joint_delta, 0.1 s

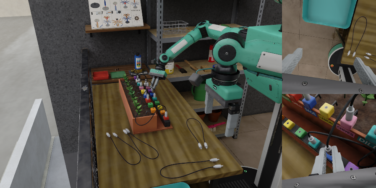R joints 96 83 -123 100 129 -29 -60, 559 -459 925, 49 51 -71, 71 -70 -1, 13. L joints 120 58 -107 95 -74 98 -144, 580 380 1201, 0 0 -100, 0 -100 0, 110. Torso joints 685. Base. Camera 902 882 1569, -17 -88 -45, -98 20 -2

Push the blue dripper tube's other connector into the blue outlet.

R484495502493518509479488
